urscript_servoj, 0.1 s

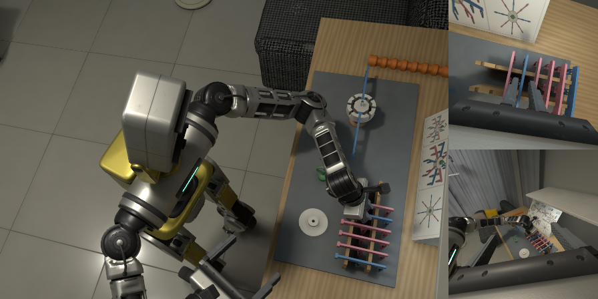R joints 70 49 -18 115 -65 74 -12, 375 -117 512, 23 93 -29, 97 -21 10, 110. L joints 53 36 -51 101 -140 97 61, 530 205 129, 39 11 -91, 27 -96 0, 22. Torso joints 465. Base. Camera 543 -226 1443, -33 28 -90, 85 50 -16
servoj([1.2267, 0.8497, -0.3076, 2.0050, -1.1276, 1.2952, -0.2093]) # right
rq_move(0) # right
servoj([0.9209, 0.6244, -0.8891, 1.7606, -2.4375, 1.6993, 1.0582]) # left
rq_move(204) # left
set_torso([0.465])
set_base([0.000, 0.000, 0.0000])

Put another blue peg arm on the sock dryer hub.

servoj([0.9158, 0.6251, -0.8911, 1.7585, -2.4404, 1.6919, 1.0573]) # left
set_base([0.000, 0.000, -0.0001])
